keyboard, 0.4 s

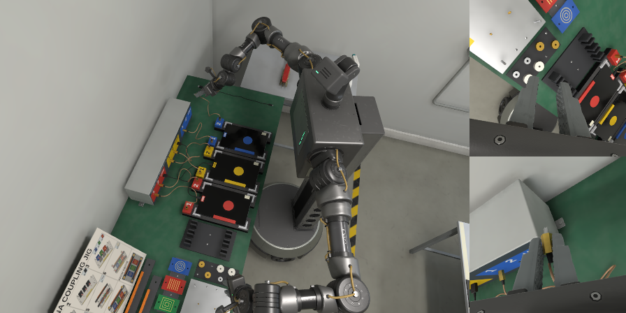R -134 1297 1160, -71 70 10, 40 29 87, 12. L 32 1190 169, -35 88 33, -23 -42 88, 22. Base. Camera 1475, 4 86 51, 100 -5 0

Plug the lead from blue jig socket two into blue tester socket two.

R> a11 f56 s82 k5 q6 j3 x12
